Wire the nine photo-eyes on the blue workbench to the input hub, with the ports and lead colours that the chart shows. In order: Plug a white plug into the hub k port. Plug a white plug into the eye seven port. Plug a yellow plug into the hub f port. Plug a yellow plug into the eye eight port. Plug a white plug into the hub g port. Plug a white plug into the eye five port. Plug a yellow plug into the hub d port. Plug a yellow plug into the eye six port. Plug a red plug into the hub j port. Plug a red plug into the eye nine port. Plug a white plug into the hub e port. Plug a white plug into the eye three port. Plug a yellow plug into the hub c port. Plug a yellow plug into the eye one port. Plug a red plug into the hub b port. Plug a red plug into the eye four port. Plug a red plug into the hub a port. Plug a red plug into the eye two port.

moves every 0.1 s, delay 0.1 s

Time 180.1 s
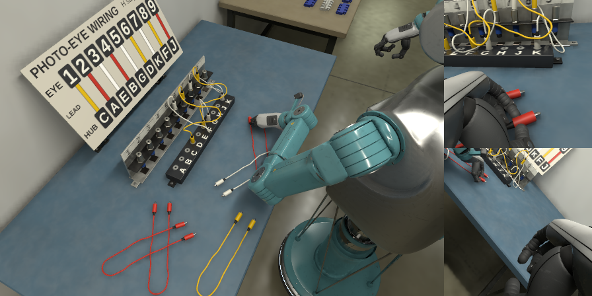C553 R653677485500600500403500525014t517526606i517567608m506544574e739626446 L542726451497582557600500506001t518465606i521442607m506456572e536690360

L500497500t501488493i500513492m500500497
L500493500t503486492i498513492m500500497e496497503
L499484501m500500497
L498474501499502500500t503490495i501509495m500500497
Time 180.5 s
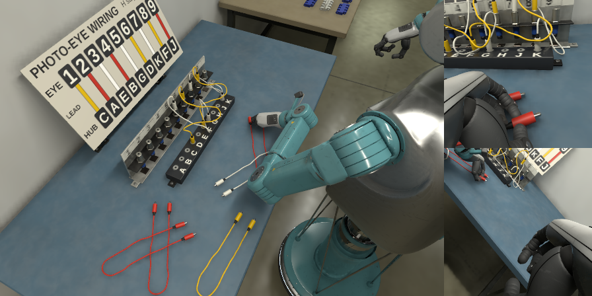C553 R653677485500600500403500525014t517526606i517567608m506544574e739626446 L542723451497582557600500506001t518465605i519443607m506456569e535689361

L496465502496506500500t501493497i501506497m500500497
L492458503492511500500m500500497e479482511
L489453505489515501500t501493496m500500497e474476514
L488451506488517502500t501492496i502508496e475473516
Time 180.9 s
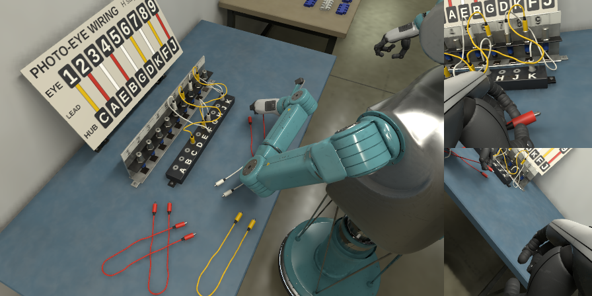C553 R653677485500600500403500525014t517526606i517567608m506544574e739626446 L539705452504587549600500491001t518466606i518442607m506456565e527682365

L488450505487518502500m500499498e477471517
L488450505487518503500t501493496i501507496e479469519
L488456506488519504500e482469517
L488467507487521506500e484471513
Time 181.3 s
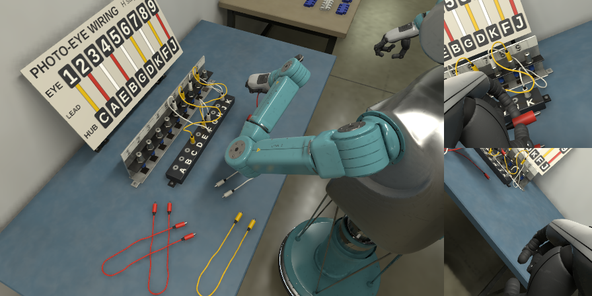C553 R653677485500600500403500525014t517526606i517567608m506544574e739626446 L534685453510595529593501464001t518466606i518442607m506455563e518669373

L488479506486522508500e486474509
L488491506486523509500
L488498507487524510500
L488500506488525511500
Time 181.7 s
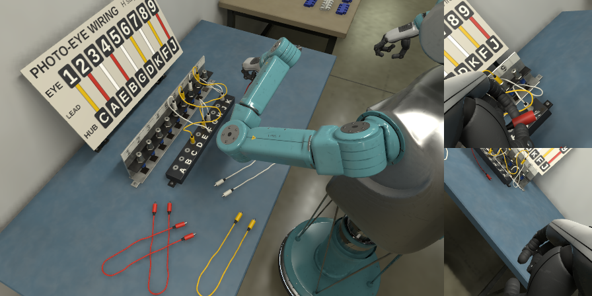C553 R653677485500600500403500525014t517526606i517567608m506544574e739626446 L529680455503600506575502434001t518466605i519442607m506455563e513659376

L489500505489525513500t501491495i502509495
L489500505491524514500t501488494i502511494
L489500505492524515500t501486493i502513493
L490500504493525516500t501489494i502511494
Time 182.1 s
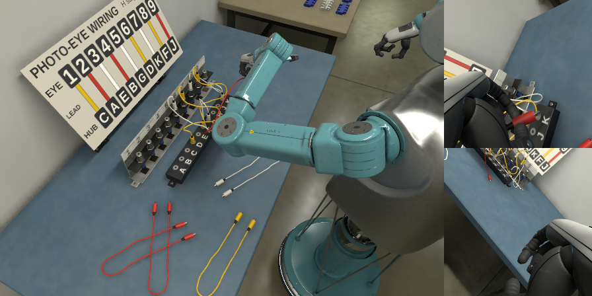C553 R653677485500600500403500525014t517526606i517567608m506544574e739626446 L523680457482598494546503411001t518465605i520443607m506455563e510654376

L490500504495525516500t502487493i502513493
L489501503496524516500t503485491i501514491
L489501502498524517500
L490502502499524517500e490493483
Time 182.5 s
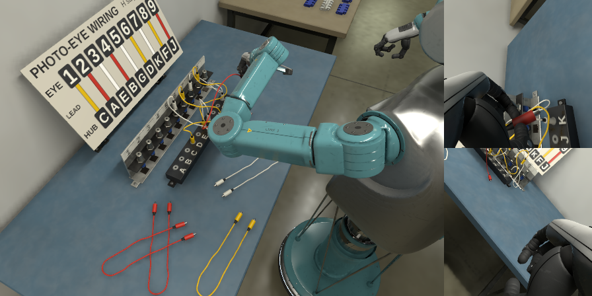C553 R653677485500600500403500525014t517526606i517567608m506544574e739626446 L518680459456590499510504401001t519465605i519443607m506455563e507651372

L490502502501524517500t502483490i504516490e490493480
L488501502503524517500i503515490
L487504501504524517500
L486509501505524516500t502482489i504517489
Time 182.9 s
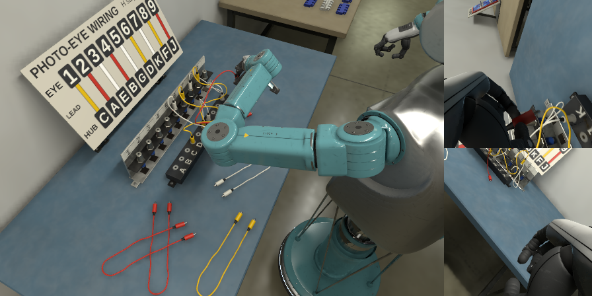C553 R653677485500600500403500525014t517526606i517567608m506544574e739626446 L512680460438575521472504404001t519465605i519443607m506455563e503649362

L484519502507524515500
L480531503509523514500
L477540503509521512500
L477542504509520510500
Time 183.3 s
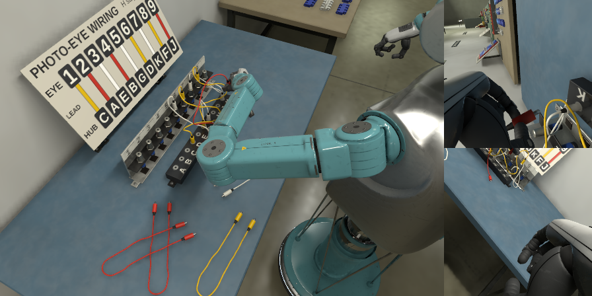C553 R653677485500600500403500525014t517526606i517567608m506544574e739626446 L503691463436558551441505419001t519465605i519443607m506455563e502652351

L482539505507515508500
L487533505504509504500
L492524505502504501500t501486492i503514491m500499499
L495516504t500490495i502510494m500499498
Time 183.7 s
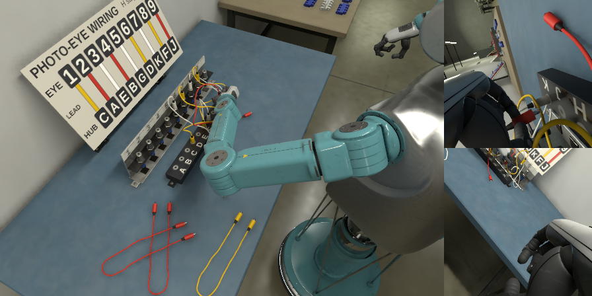C553 R653677485500600500403500525014t517526606i517567608m506544574e739626446 L497705465441549564429506430001t519465605i519443607m506455563e505658350

L499509503t500494497i502507496
L499503501t500491496i502510496m501500500
Lm500500501
hold
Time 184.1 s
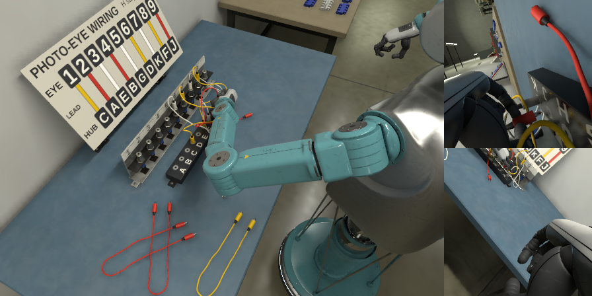C553 R653677485500600500403500525014t517526606i517567608m506544574e739626446 L497708466441549564429506430002t518465606i519442608m507454561e505660351

hold
hold
hold
L501501501502500502500
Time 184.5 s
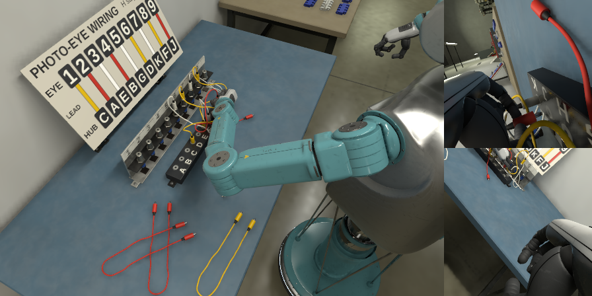C553 R653677485500600500403500525014t517526606i517567608m506544574e739626446 L497708466441549564429506430002t518465606i519443608m506454562e505660351

L500502501504500504500
L500504500504500504500
L499505500504500503500
L499506500503500502500
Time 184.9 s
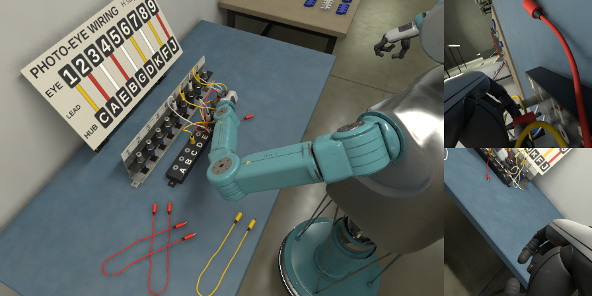C553 R653677485500600500403500525014t517526606i517567608m506544574e739626446 L497709466439542567428506431002t518465606i519443608m506454562e509666350

L499506499
L500505499
L500505500
Lt501488495i501511494
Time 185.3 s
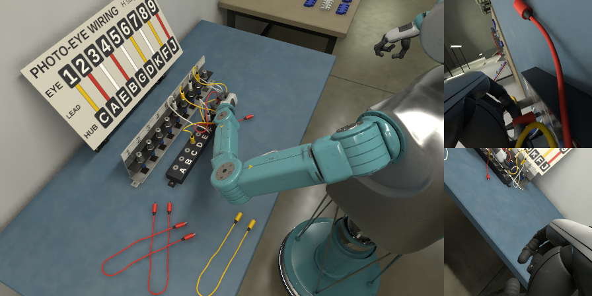C553 R653677485500600500403500525014t517526606i517567608m506544574e739626446 L497710466438540568428506431002t517465606i519443608m506454562e511669349

Lt502486493i502513492
Lt502484492i503515491
Lt503482490i504517489
Lt503481489i504518488
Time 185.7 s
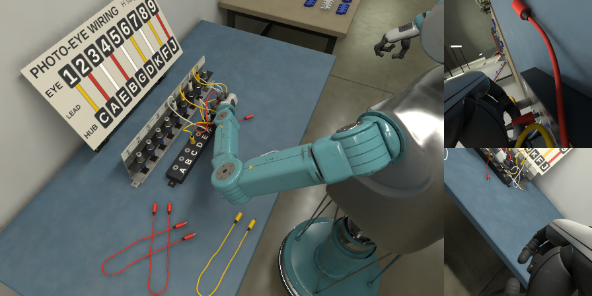C553 R653677485500600500403500525014t517526606i517567608m506544574e739626446 L497711466438541567428506431001t517465606i519443608m506454562e511669349

Lt504479487i505520486
hold
hold
L499504500
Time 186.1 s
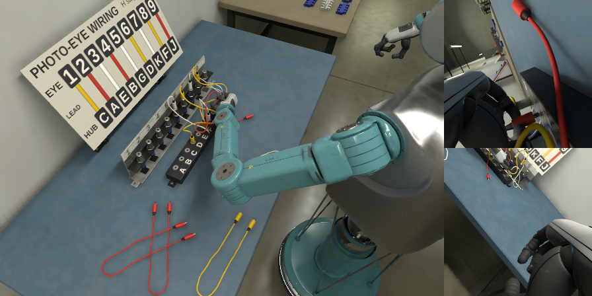C553 R653677485500600500403500525014t517526606i517567608m506544574e739626446 L497711466438541567428506431001t517465606i518443608m506454562e511669349

L499506499
L499507499
L499509499
L499509499
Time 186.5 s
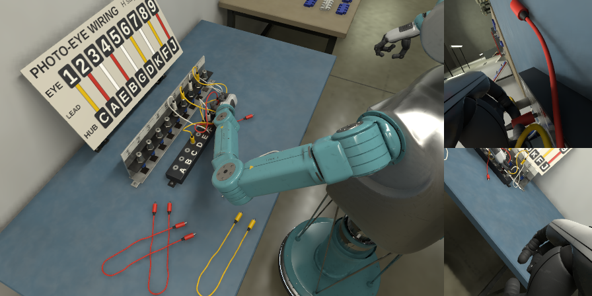C553 R653677485500600500403500525014t517526606i517567608m506544574e739626446 L496711466438540568428507431001t516465606i518443608m506454562e511670350

L499510498
L499512498
L499513498
hold
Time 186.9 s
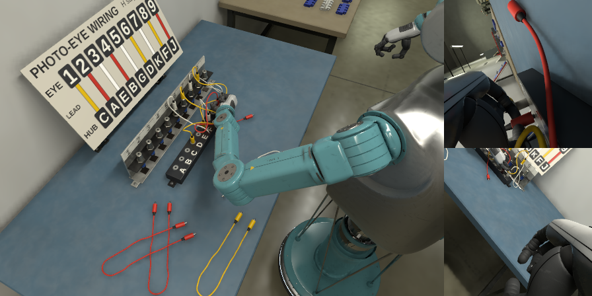C553 R653677485500600500403500525014t517526606i517567608m506544574e739626446 L497713466439540568428507431001t516465605i518443607m506454562e512671350

hold
L499506499
L500504500
L500502500
L500501500
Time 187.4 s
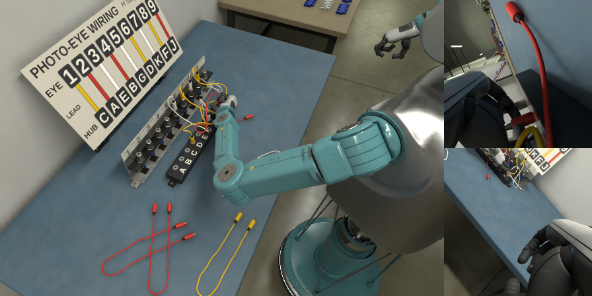C553 R653677485500600500403500525014t517526606i517567608m506544574e739626446 L497713466438541568428506431001t516465606i518443607m506454562e512670350

L500501500
hold
L500501500
hold
Lm500501501
Lt503484491i503514491m500501503
Lt502495497i501504497m500502507
Lt501503501i499496500m500499508
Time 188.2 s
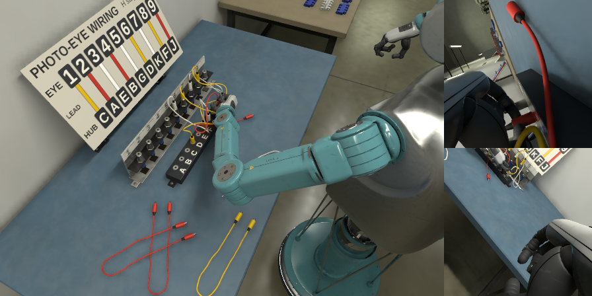C553 R653677485500600500403500525014t517526606i517567608m506544574e739626446 L497713466438541567428506431001t517465606i519443608m506456566e512670350

Lt501504501i499495500m500500509
Li500495501
L501500500t501503500i500496500m500501503
L503497497t500501500i500499500
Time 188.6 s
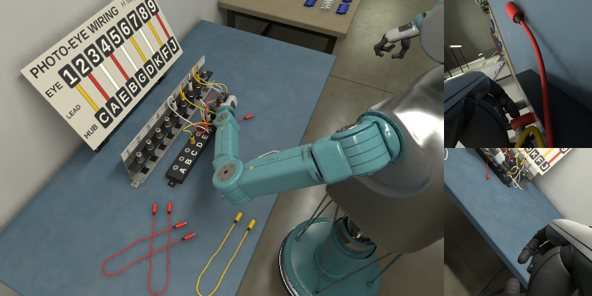C553 R653677485500600500403500525014t517526606i517567608m506544574e739626446 L497713466438541567428506431008t518469607i518437608m506456574e512670350

L507495492t500502500i500498500
L513491485i499499500
L519486479t499502500i499497500
L524480473
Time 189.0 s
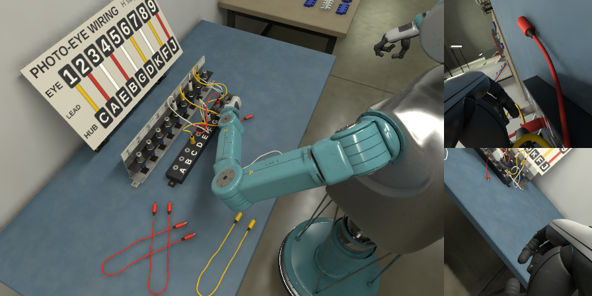C553 R653677485500600500403500525014t517526606i517567608m506544574e739626446 L501710461438541567428506431010t518471607i518435608m506456574e511670345

L527478471500499500500t500502500i500498500
L525479474497497498500t500502500
L520482481494494494500i500499500
L512487491490489488500
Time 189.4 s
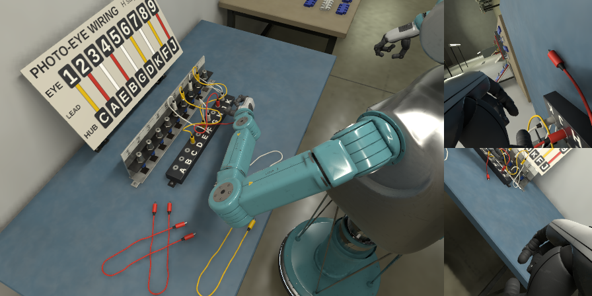C553 R653677485500600500403500525014t517526606i517567608m506544574e739626446 L513700449437546562432506427014t517474607i517433608m506457574e509665333

L505491499487485484500
L503493502486483482500
L502494503486482480500
L501494503488482479500e497497526
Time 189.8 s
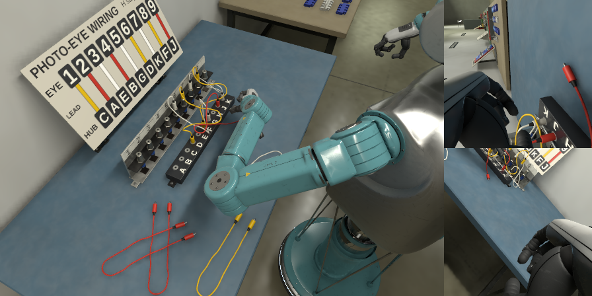C553 R653677485500600500403500525014t517526606i517567608m506544574e739626446 L514698448439569539450505413014t517474607i517432608m506457574e507663339

L500496503490482478500
L500498503491482478500
L500498502493482477500
L499498502495482477500
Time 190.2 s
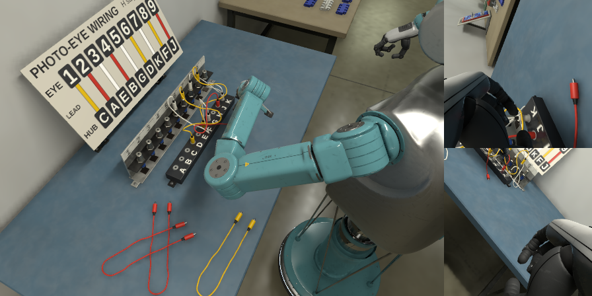C553 R653677485500600500403500525014t517526606i517567608m506544574e739626446 L515697448459590513477504403014t517474607i517432608m506457574e506663350

L499499501497482477500
L499499501498482477500
L499500501500482476500
L499500500502481476500
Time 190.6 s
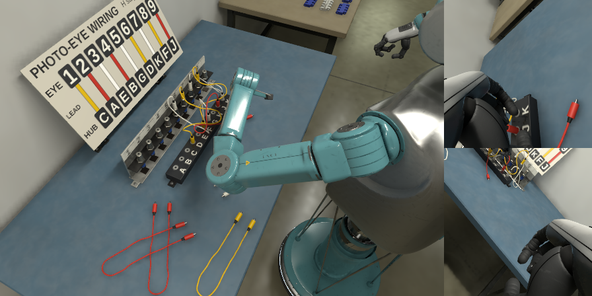C553 R653677485500600500403500525014t517526606i517567608m506544574e739626446 L516697448496600502509502400014t517474607i517432608m506457574e508664353

L498502499503481477500
L498510498505482477500
L499519498507482478500
L500529497509481478500
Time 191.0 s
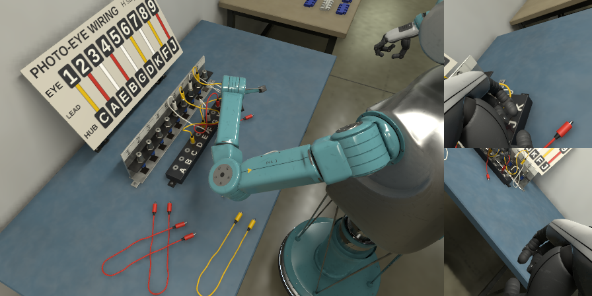C553 R653677485500600500403500525014t517526606i517567608m506544574e739626446 L517701448529595512537501407014t517474607i517432608m506457574e510669347

L501534498510482480500
L501530498508486485500
L500521498506490490500
L500511499504495495500
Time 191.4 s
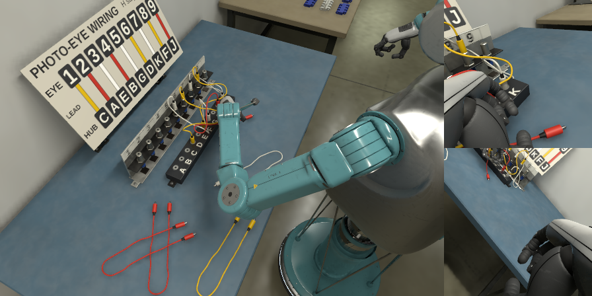C553 R653677485500600500403500525014t517526606i517567608m506544574e739626446 L518713448546583531556500417014t517474607i517432608m506457574e516676340

hold
L500500500500500500500
hold
L501500501
L503503503500501500500
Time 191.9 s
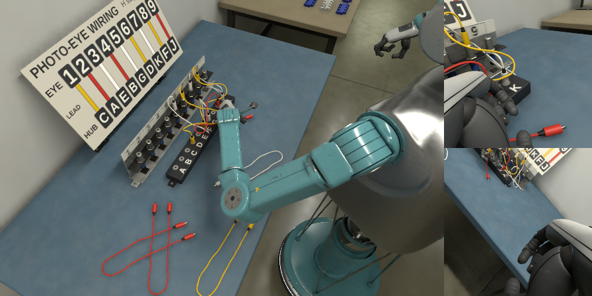C553 R653677485500600500403500525014t517526606i517567608m506544574e739626446 L518714448547582533557500418014t517474607i517432608m506457574e517677339

L507507505500503500500
L513512510500505500500
L517516513500506500500
L516517512500505500500
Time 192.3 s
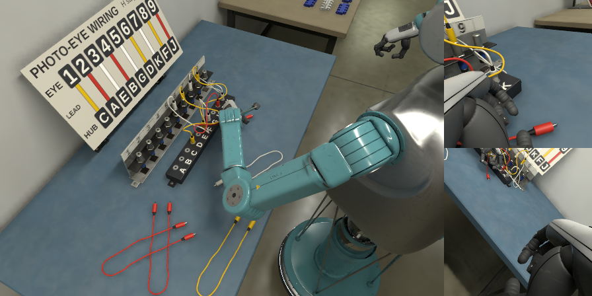C553 R653677485500600500403500525014t517526606i517567608m506544574e739626446 L523719451549582530552500414014t517474607i517432608m506457574e519679344

L513517510500504500500
L509514507
L506512503
L503509501
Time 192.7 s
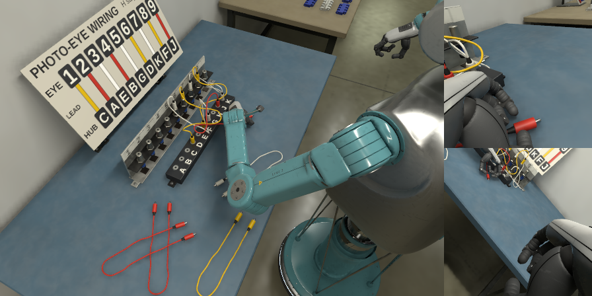C553 R653677485500600500403500525014t517526606i517567608m506544574e739626446 L528725455550582528549500413014t517474607i517432608m506457574e522682347

L501505500
hold
hold
hold
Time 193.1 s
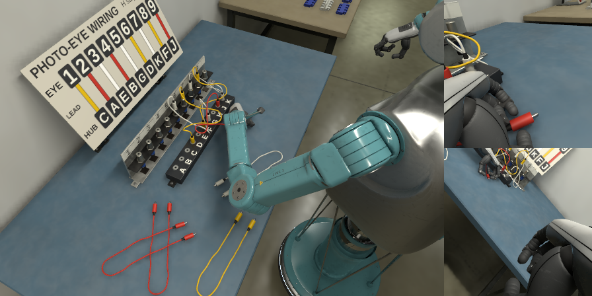C553 R653677485500600500403500525014t517526606i517567608m506544574e739626446 L528726455550582528549500413014t517474607i517432608m506457574e522682347

hold
L500500500t500497500i500503500
Lt500495500i500505500
hold
Li501505500
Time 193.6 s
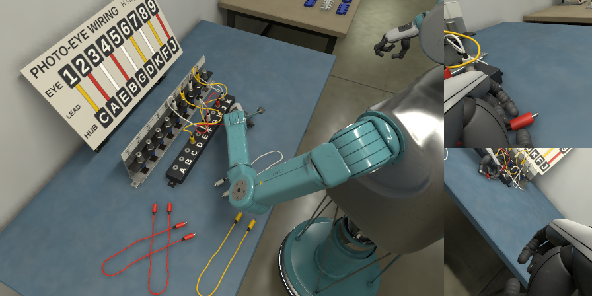C553 R653677485500600500403500525014t517526606i517567608m506544574e739626446 L528726455550582528549500413009t517470607i518436608m506457574e522682347

Li501505500
Lt501498500i501505500
Lt500498500i500505500
Lt500497500i500503500
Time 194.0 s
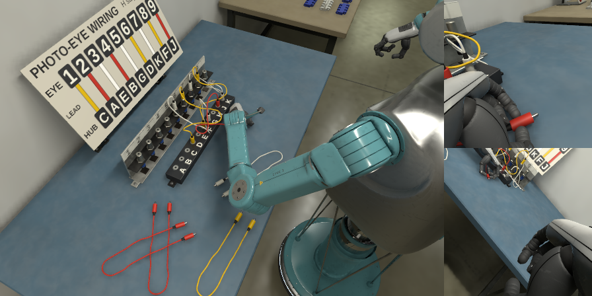C553 R653677485500600500403500525014t517526606i517567608m506544574e739626446 L528726455550582528549500413004t518468607i519441608m506457574e522682347

Lt500494497i501507496m500500499
Lt502486492i503514491m500500497
L500500500t503480487i505519486
L500495500i504518487m500500497
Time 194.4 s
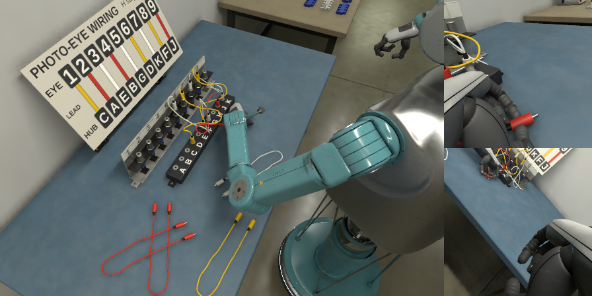C553 R653677485500600500403500525014t517526606i517567608m506544574e739626446 L528726455550582528549500413001t518466606i519443607m506457572e522682347

L500488500500500501500t502480488i504520487m500500497
L499478501499501503500t502481489m500500497
L499469502497501505500t502484491i504517490m500500497
L498460506493502512500t501488494i502514492m500500497
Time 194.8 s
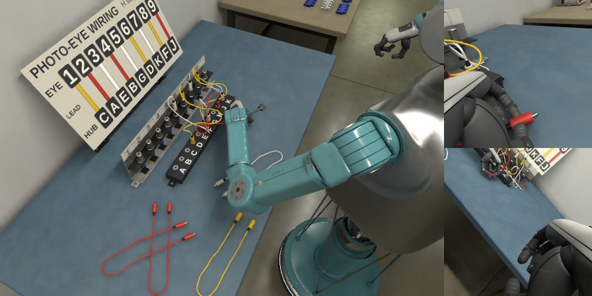C553 R653677485500600500403500525014t517526606i517567608m506544574e739626446 L528719455548584527548500412000t518465606i519443608m506457568e520680348

L497454509489502520500t501487492i503515491m500500497
L496451511487502525500t502484491i503517489m500500497
L496450511486503527500t503482489i503518487
L496450511486503528500t503480488i504520486m500499498e493467548
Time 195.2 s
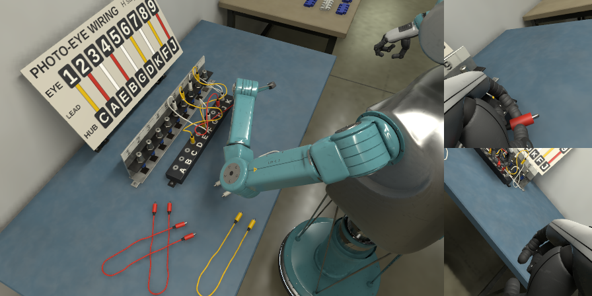C553 R653677485500600500403500525014t517526606i517567608m506544574e739626446 L525700458521597511546500411001t517465606i519443608m506456564e515671363

L496451511486503528500e497464548
L495455512487504527500i504519487m500499499
L493462514488505527500
L489476517489509527500
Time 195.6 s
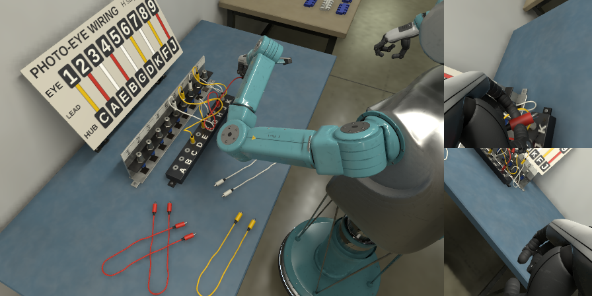C553 R653677485500600500403500525014t517526606i517567608m506544574e739626446 L522680462480598492540501409001t517465606i519444608m506455563e515656382

L485490521491513526500
L482498523494515526500
L481502524495515526500
L480503524497516526500
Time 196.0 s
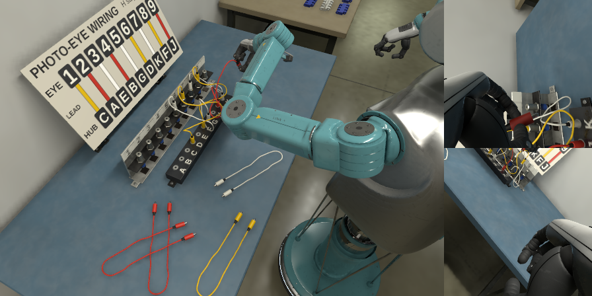C553 R653677485500600500403500525014t517526606i517567608m506544574e739626446 L513674471441580488522502403001t517465606i519444608m506455563e517650389

L480504523499516525500
L479509522500515522500
L478515523501515518500e498502496
L476523524502514511500e499504496
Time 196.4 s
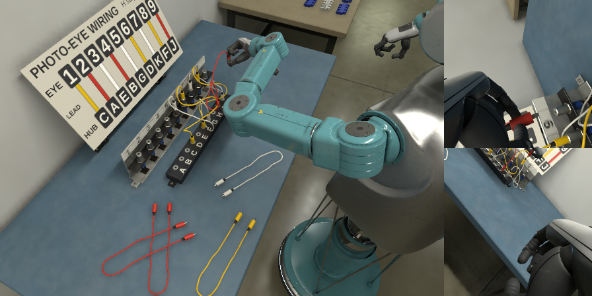C553 R653677485500600500403500525014t517526606i517567608m506544574e739626446 L503676482416554502499503400001t517465606i519444608m506455563e517650389

L475529523502512504500
L476528519501509500500
L476521514501507499500
L476513509
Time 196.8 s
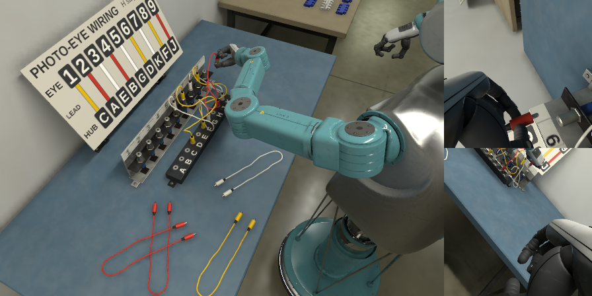C553 R653677485500600500403500525014t517526606i517567608m506544574e739626446 L492686492414548516484504401001t517465606i519444608m506455563e519652390

L477508506
L482504504
L488502502
L494501501
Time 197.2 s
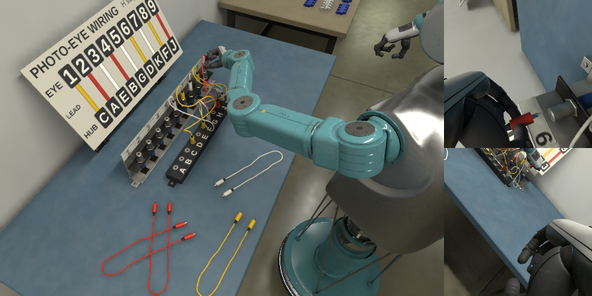C553 R653677485500600500403500525014t517526606i517567608m506544574e739626446 L484689494414548518482505402001t517465606i519444608m506455563e520652391

hold
hold
L500500500
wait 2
L499504501499500502500
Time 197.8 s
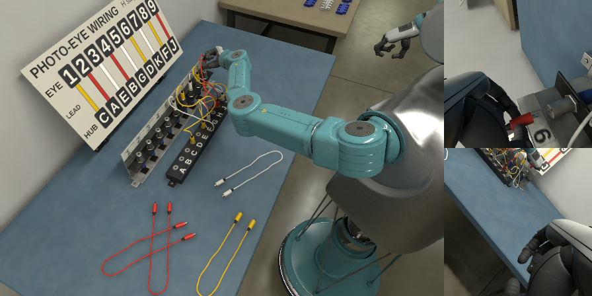C553 R653677485500600500403500525014t517526606i517567608m506544574e739626446 L483689495415549518482505402001t517465606i519444608m506455563e520652391

L499508501499500503500
L500510501499500503500
L499509500
L499508499
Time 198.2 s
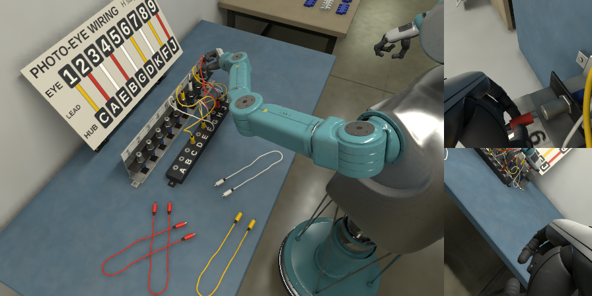C553 R653677485500600500403500525014t517526606i517567608m506544574e739626446 L482692495413546518482503402001t517465606i519444608m506455563e522653392

L500506499
hold
hold
hold
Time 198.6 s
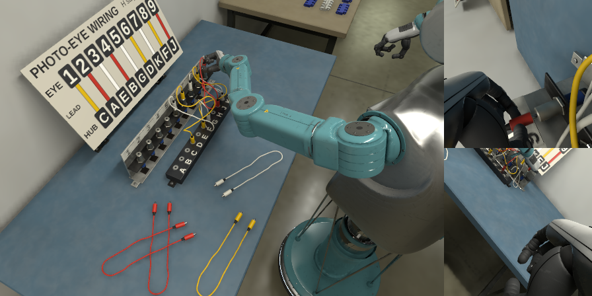C553 R653677485500600500403500525014t517526606i517567608m506544574e739626446 L482693495413545518482503402001t517465606i519444608m506455563e522654392

L499505499
L499507499
L500508498
L499509498
